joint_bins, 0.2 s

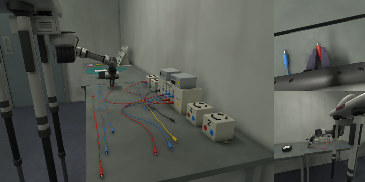R joints -101 93 109 104 -61 -74 -102, 539 476 835, -1 43 -90, 100 3 0, 10. Torso joints 671. Base. Camera 349 -1072 1239, 25 93 -29, 97 -26 -1

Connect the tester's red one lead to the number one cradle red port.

126 131 125 130 124 126 131 1 128 128 128 128
